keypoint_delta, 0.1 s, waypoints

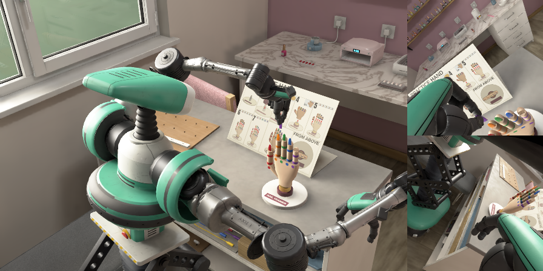R 363 862 884, 1 100 1, -70 0 71, 65, tips 15 7 124, 24 87 126, 7 87 125, -10 41 66, -21 39 60. L 214 736 1267, 3 100 3, -66 4 -75, 0, tips 15 -41 124, 16 -54 125, 6 -45 63, -10 -43 56, -22 -41 51. Base. Camera 1037, -3 52 85, 100 5 0

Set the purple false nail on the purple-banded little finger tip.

R501500500495500504500499496t500500500i500500500m500500500r500500499l500501499 L537495466499501498505500504t501491497i501508497m500500500r500501501l501501501 B500499500
